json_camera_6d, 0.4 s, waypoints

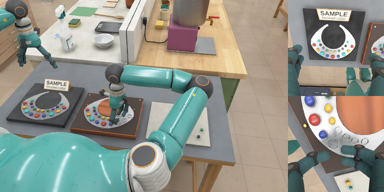R -105 94 927, -1 74 67, 40 -61 68, 19, tips 0 -20 133, 12 16 131, -12 16 130. L -457 -140 933, 0 74 67, 99 10 -11, 126, tips 0 75 145, 12 -74 147, -12 -74 147. Base. Camera 757, 0 -74 -67
{"right": {"position": [-0.105, 0.094, 0.927], "rotation": [-0.915, -0.277, 0.295, 0.404, -0.613, 0.679], "gripper": 0.019, "thumb": [0.000, -0.020, 0.133], "index": [0.012, 0.016, 0.131], "middle": [-0.012, 0.016, 0.130]}, "left": {"position": [-0.457, -0.140, 0.933], "rotation": [0.153, -0.664, 0.732, 0.988, 0.105, -0.111], "gripper": 0.126, "thumb": [0.000, 0.075, 0.145], "index": [0.012, -0.074, 0.147], "middle": [-0.012, -0.074, 0.147]}, "base": [0.000, 0.000, 0.000]}

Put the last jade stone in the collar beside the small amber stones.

{"right": {"position": [0.035, 0.098, 0.919], "rotation": [-0.978, -0.143, 0.149, 0.206, -0.658, 0.724], "gripper": 0.017, "thumb": [0.000, -0.017, 0.130], "index": [0.012, 0.016, 0.131], "middle": [-0.012, 0.016, 0.130]}, "left": {"position": [-0.457, -0.140, 0.934], "rotation": [0.153, -0.664, 0.732, 0.988, 0.106, -0.110], "gripper": 0.126, "thumb": [0.000, 0.075, 0.145], "index": [0.012, -0.074, 0.147], "middle": [-0.012, -0.074, 0.147]}, "base": [0.000, 0.000, 0.000]}
